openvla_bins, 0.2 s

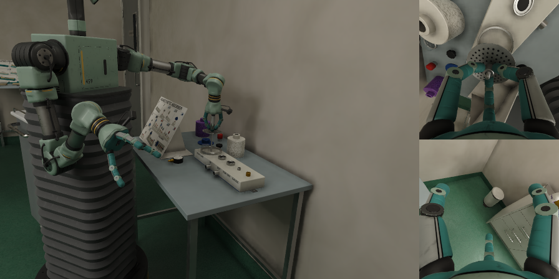R -204 63 823, 75 60 -27, -46 19 -87, 142, tips 0 -82 147, 71 41 147, -71 41 147. L 15 -60 1458, -6 88 47, -4 47 -88, 17, tips 0 15 145, 14 -8 146, -15 -9 146. Base. Camera 547, 5 -96 -29

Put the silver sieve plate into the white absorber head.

128 128 128 128 128 128 255 128 128 128 128 128 128 128 128 128 128 140 131 136 128 128 3 128 128 128 128 128 128 127 127 129 128 128 128
